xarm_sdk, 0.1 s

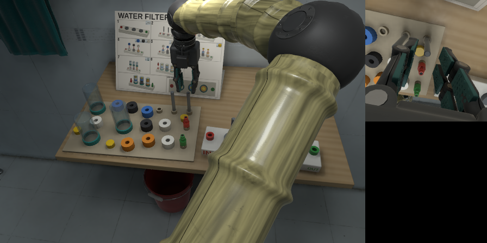R 838 -36 141, -1 0 -100, 14 -99 0, 36. Base. Camera 159 -322 722, 63 29 -72, 36 -93 -6
arm.set_servo_cartesian([838.1, -36.3, 140.8, -180.0, 0.7, 7.9])
arm.set_gripper_position(274)
base.move(0.0, 0.0, 0.0)

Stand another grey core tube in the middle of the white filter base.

arm.set_servo_cartesian([838.0, -37.5, 128.6, -180.0, 0.7, 7.9])
base.move(0.1, 0.0, 0.0)
